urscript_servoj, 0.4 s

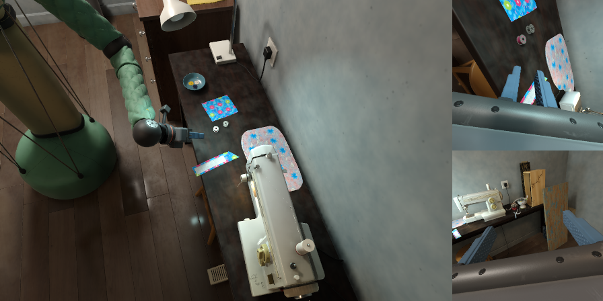R joints 23 4 -8 106 66 -60 131, 844 -29 368, 54 84 -7, 84 -53 13, 110. L joints -10 26 15 108 -26 -101 -48, 496 715 70, -12 79 -59, 56 55 62, 24. Torso joints 805. Camera 1024 606 965, -44 19 -88, 28 96 7
servoj([0.3991, 0.0757, -0.1325, 1.8466, 1.1439, -1.0443, 2.2812]) # right
rq_move(0) # right
servoj([-0.1675, 0.4558, 0.2611, 1.8936, -0.4625, -1.7615, -0.8389]) # left
rq_move(199) # left
set_torso([0.805])

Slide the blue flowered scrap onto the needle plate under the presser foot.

servoj([0.3994, 0.0759, -0.1320, 1.8451, 1.1444, -1.0440, 2.2806]) # right
servoj([-0.2844, 0.5405, 0.2871, 1.9432, -0.3307, -1.7744, -1.0566]) # left
rq_move(192) # left
